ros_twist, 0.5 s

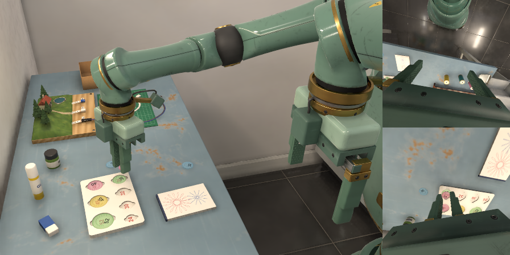R 595 -274 45, 5 4 -100, -48 88 1, 19. L 349 45 210, 0 0 -100, 0 100 0, 110. Camera 611 381 552, -21 -81 -55, -97 25 0

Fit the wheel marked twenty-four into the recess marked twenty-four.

right_twist: {linear: {x: -0.003, y: 0.190, z: -0.012}, angular: {x: 0.00, y: -0.02, z: 0.00}}
right_gripper: {position: 0.016}
left_twist: {linear: {x: 0.000, y: 0.000, z: 0.000}, angular: {x: 0.00, y: 0.00, z: 0.00}}
left_gripper: {position: 0.110}
